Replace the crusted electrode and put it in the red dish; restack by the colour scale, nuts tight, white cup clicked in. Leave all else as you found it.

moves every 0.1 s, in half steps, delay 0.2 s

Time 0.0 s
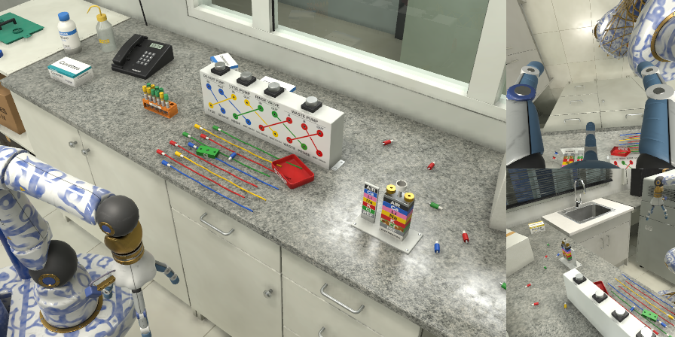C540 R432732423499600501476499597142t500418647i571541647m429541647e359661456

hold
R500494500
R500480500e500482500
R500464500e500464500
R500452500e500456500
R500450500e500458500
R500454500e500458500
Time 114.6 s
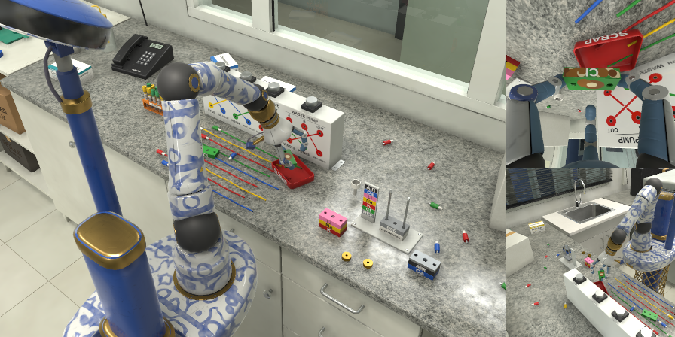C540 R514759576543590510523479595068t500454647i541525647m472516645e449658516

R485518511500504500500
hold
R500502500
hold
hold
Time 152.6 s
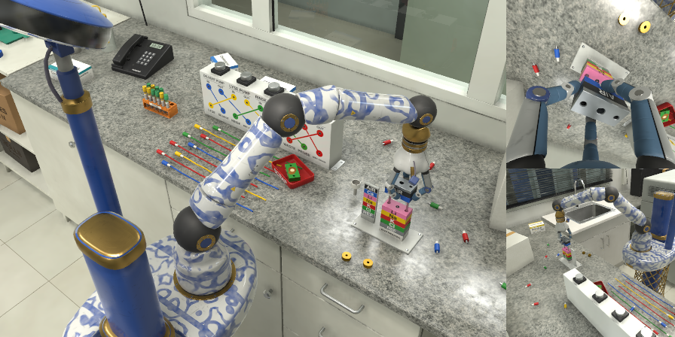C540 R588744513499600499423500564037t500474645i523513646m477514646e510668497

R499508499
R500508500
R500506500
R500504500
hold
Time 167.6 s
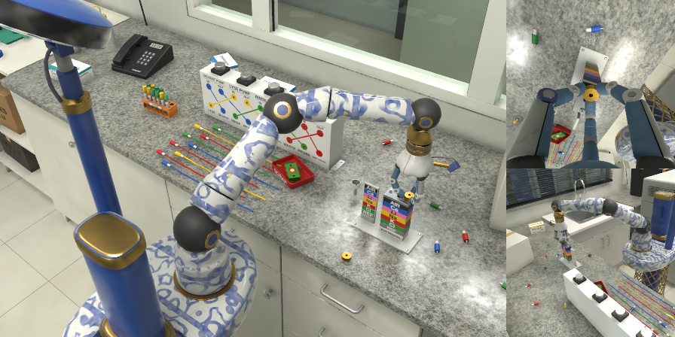C540 R590744511500600500422500437019t500483646i515509646m484509646e510681517

R500502500500494500500t500503498i496498498m504498498
R499502499500490500500t500499500i500501500m499500500
R499502499500484500500t500498500i501500500m499500500
R500502500500472500500t500498500i501501500m499501500
R500500500500436500500t500498500i502501500m498501500e498496496
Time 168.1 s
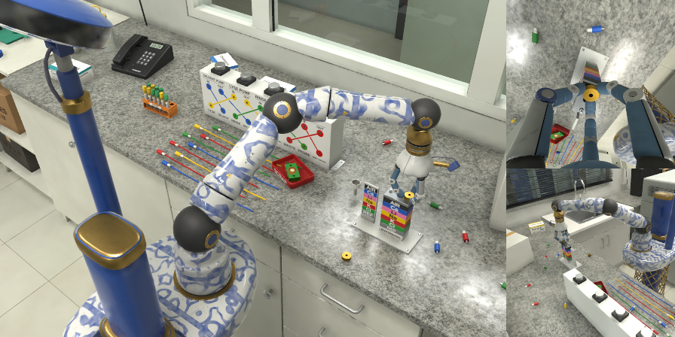C540 R590744511500600500426500432022t500482646i517510646m483509646e509680517

R499498501500400500500t500497500i502501500m498502500
R497498500499384499500t500498500m498501500
R499498499499380499500t500498500m499501500
R500498500499378501500t500498500i501501500
R499500501499378501500
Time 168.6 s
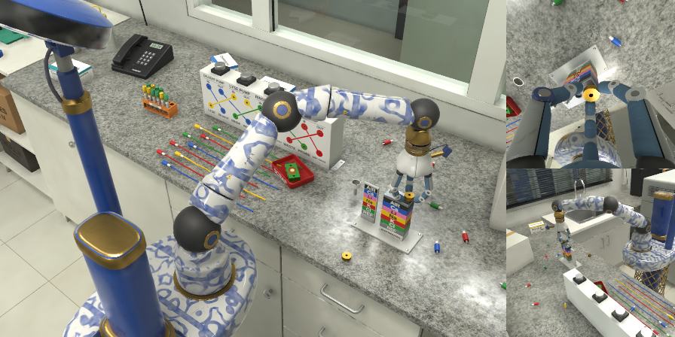C540 R590745511500600500503500400028t500478646i519511646m480511646e509677513

R500498500500380500500
R497498500500380500500
R499498499500380500500e499488483
R500500500500380500500
R500500500500380500500
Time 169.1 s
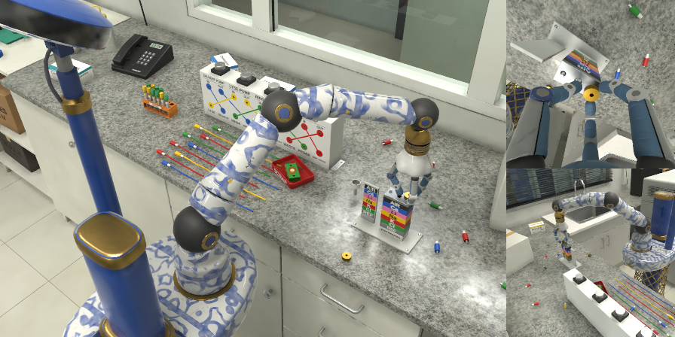C540 R590744511500600500591500459030t500477646i520512646m480511646e509673507

R500500500500378500500
R500498500499378499500
R500498500499380499500
R500500500499380501500
R501500499499380501500
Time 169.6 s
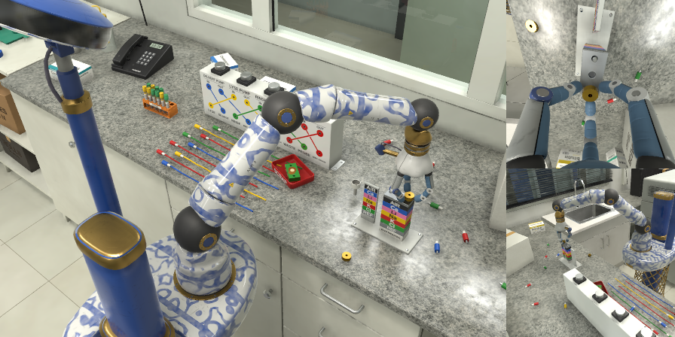C540 R590744511501600501577499564030t500477646i520512646m480511646e509670501

R500500500499378499500
R500498500499380499500
R500498500500380500500e505498486
R500500500499380501500
R500500500499380499500
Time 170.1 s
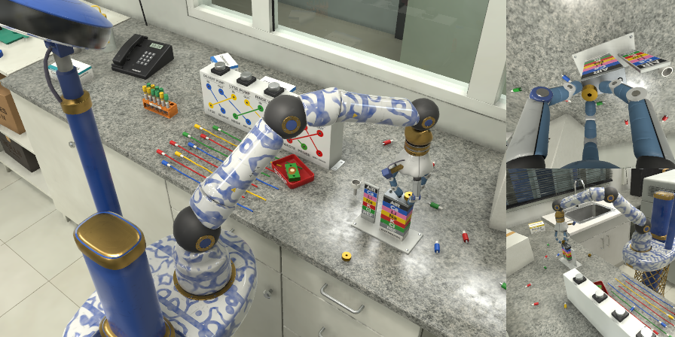C540 R590744511500600501476499597030t500477646i520512646m480511646e511669495

R500498500499380499500
R500498500500378500500
R500500500500386500500
R500500500500430500500
R500498500500474500500
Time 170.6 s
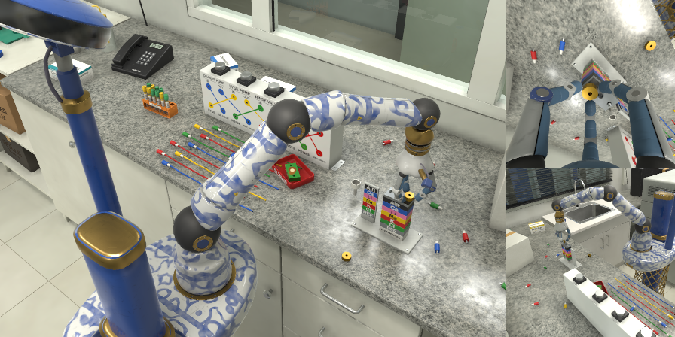C540 R590744511499600500403499523030t500477646i520512646m480511646e513668490

hold
hold
R499500499499504499500t500502500i499499500m502499500
Rt500504500i497498500m504498500
R500500500500506500500t500504500
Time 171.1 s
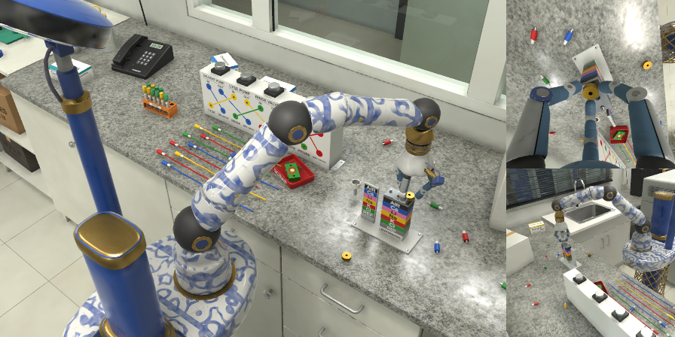C540 R590744511500600500401500512029t500477646i520512646m480511646e513668489

R501500499500510500500t500504500i496498500m504498500
R500500500500516500500t500499500i496498500m504498500
R500498500500528500500t500501500i500499500m501500500
R500500500500562500500t500506498i494496497m506496497
R500500500500598500500t500512495i488494493m511493493
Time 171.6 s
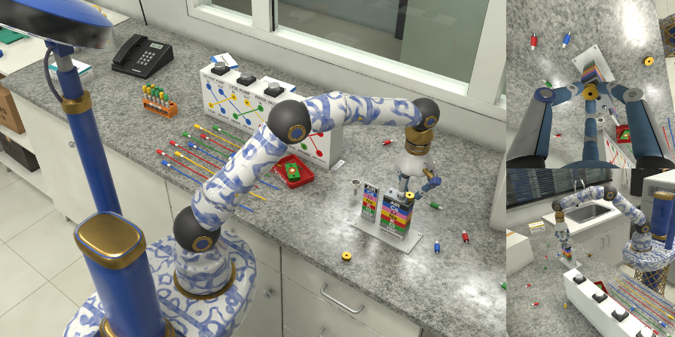C540 R590744511500600500403500525023t500479647i517509647m484509647e512668490

R500500500503618500500t500513494i484492491m515490491
R500500500503622500500i485493492
R499498499500620500500m513490492e493504526
R499498499500620500500
R499498499501620501500
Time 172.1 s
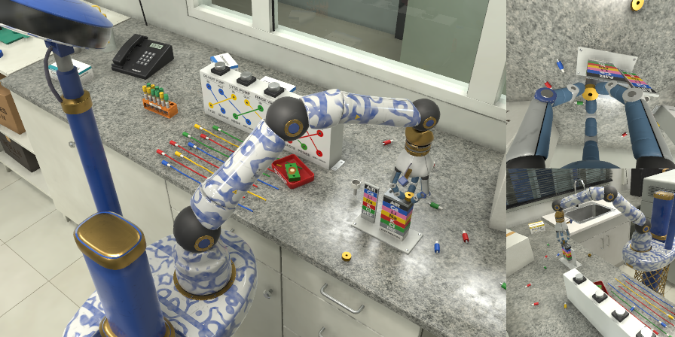C540 R590744511500600500471500596019t500482646i515508645m486509646e511669495

R499498499501620501500
R499500499500622500500
R497498500500620500500
R497498500501620501500
R497500500501620501500e495510526
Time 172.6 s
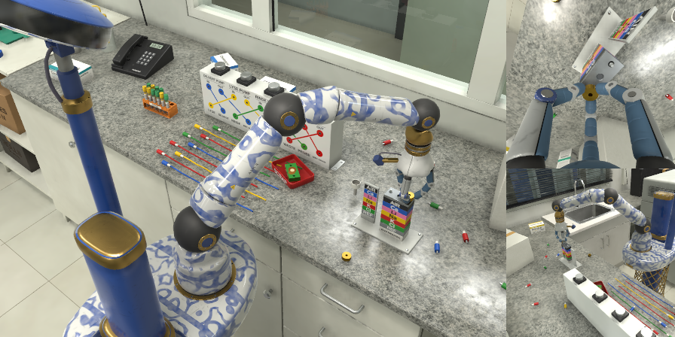C540 R590744511500600500573500569019t500482646i515509645m485509646e510670501

R497500500500620500500i486493493m514489492
R497498500500622500500
R497498500501622499500
R497500500501620499500
R497500500501620501500
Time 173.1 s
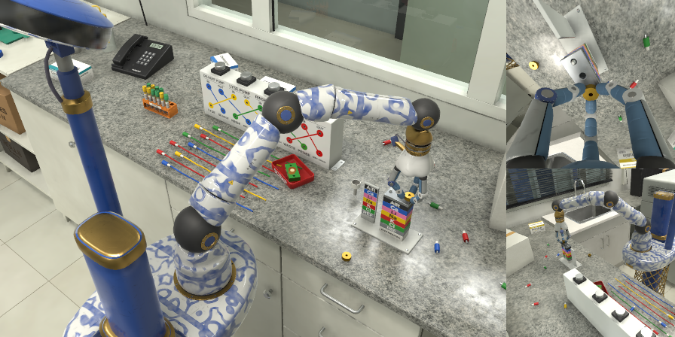C540 R590744511500600500593500465019t500483646i515509646m485509646e509673507

R499500501501620501500e500518527
R499500501500620500500
R499500501500620500500
R497500500500620500500
R497500500500620500500
